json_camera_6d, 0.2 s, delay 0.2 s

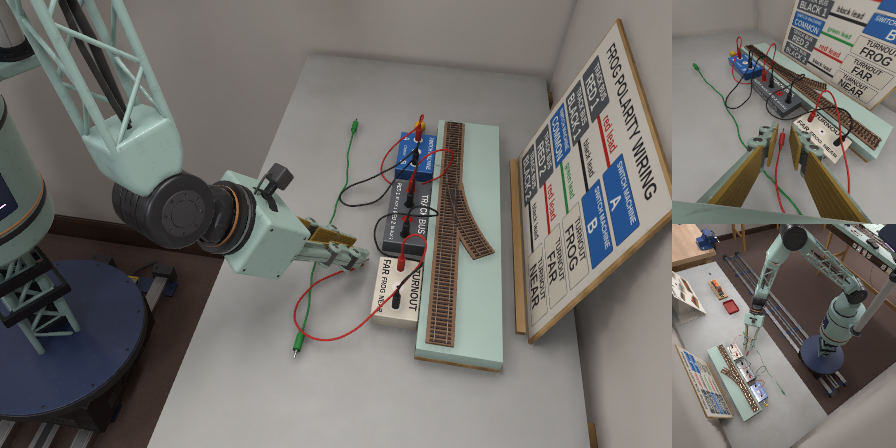R 17 40 897, 62 19 76, 55 60 -59, 24. Base. Camera 1595, 0 -69 -73
{"arm": {"position": [0.017, 0.040, 0.897], "rotation": [0.567, -0.780, -0.264, 0.546, 0.596, -0.589], "gripper": 0.024}, "base": [0.000, 0.000, 0.000]}

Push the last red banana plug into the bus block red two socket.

{"arm": {"position": [0.017, 0.044, 0.902], "rotation": [0.577, -0.762, -0.295, 0.523, 0.622, -0.583], "gripper": 0.024}, "base": [0.000, 0.000, 0.000]}
